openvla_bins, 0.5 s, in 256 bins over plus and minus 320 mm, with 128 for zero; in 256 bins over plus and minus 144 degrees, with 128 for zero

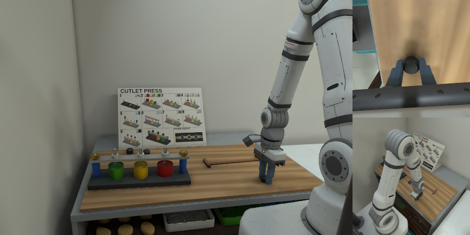R 318 215 857, -3 96 28, -27 -28 92, 29. Base. Camera 469, 3 -96 -29

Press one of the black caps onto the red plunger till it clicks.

97 105 122 128 142 132 43 128 128 128
